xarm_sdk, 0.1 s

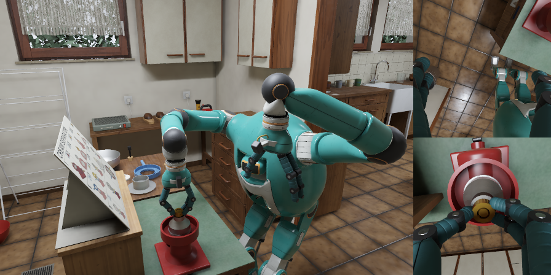R 556 70 188, 0 0 -100, -94 34 0, 19, tips 0 -19 145, 12 17 146, -12 18 146. L 441 338 356, 0 -1 -100, 9 -100 1, 126, tips 0 75 145, 12 -74 147, -12 -74 147. Base. Camera 941 727 685, -58 -75 -32, -79 61 -1
right.set_servo_cartesian([555.5, 70.3, 187.8, 180.0, 0.0, -109.7])
right.set_gripper_position(130)
right.move_thumb(0.0, -18.6, 145.0)
right.move_index(11.5, 17.5, 145.9)
right.move_middle(-11.5, 17.9, 146.3)
left.set_servo_cartesian([440.7, 337.5, 355.7, 179.6, 0.2, 4.9])
left.set_gripper_position(850)
left.move_thumb(0.0, 75.1, 145.4)
left.move_index(11.5, -74.1, 146.5)
left.move_middle(-11.5, -74.1, 146.5)
base.move(0.0, 0.0, 0.0)

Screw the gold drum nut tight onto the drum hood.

right.set_servo_cartesian([554.5, 70.1, 188.8, 179.8, 0.2, -136.9])
right.set_gripper_position(31)
right.move_thumb(0.0, -4.2, 139.3)
right.move_index(11.5, 7.6, 142.6)
right.move_middle(-11.5, 6.6, 142.3)
left.set_servo_cartesian([440.4, 337.5, 356.2, 179.5, 0.1, 4.9])
